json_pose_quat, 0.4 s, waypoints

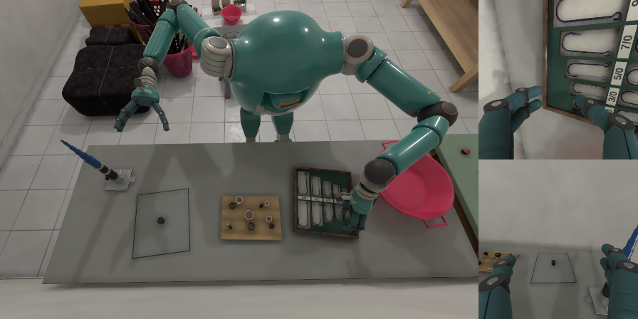R 266 -501 985, 99 -6 -14, -4 -99 12, 126, tips 0 -75 146, 12 74 147, -12 74 147. L 601 158 804, 37 -9 -92, -90 19 -38, 50, tips 0 35 146, 12 -33 146, -12 -33 147. Base. Camera 700 -221 1567, -43 4 -90, 10 99 -1
{"right": {"position": [0.266, -0.501, 0.985], "rotation": [0.058, 0.755, 0.022, 0.652], "gripper": 0.126, "thumb": [0.000, -0.075, 0.146], "index": [0.012, 0.074, 0.147], "middle": [-0.012, 0.074, 0.147]}, "left": {"position": [0.601, 0.158, 0.804], "rotation": [0.119, -0.616, 0.763, -0.153], "gripper": 0.050, "thumb": [0.000, 0.035, 0.146], "index": [0.012, -0.033, 0.146], "middle": [-0.012, -0.033, 0.147]}, "base": [0.000, 0.000, 0.000]}

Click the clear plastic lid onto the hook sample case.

{"left": {"position": [0.602, 0.151, 0.785], "thumb": [0.000, 0.034, 0.146]}}
